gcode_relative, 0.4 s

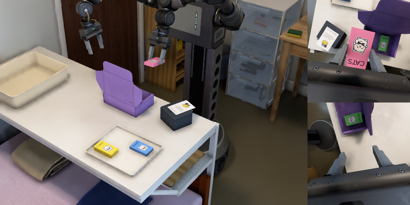R 621 -215 1089, 0 27 -96, 100 -2 -1, 70. L 537 94 1087, 46 7 -88, -1 -100 -8, 54. Base. Camera 2022 1154 2124, -66 -48 -58, -59 81 0

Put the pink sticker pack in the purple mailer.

T1 G91 G1 X44.9 Y20.0 Z-42.4 A-0.1 B-0.2 C-0.6 S24.9
T2 G91 G1 X29.6 Y-40.5 Z-76.0 A-2.4 B5.6 C-0.5 S52.4
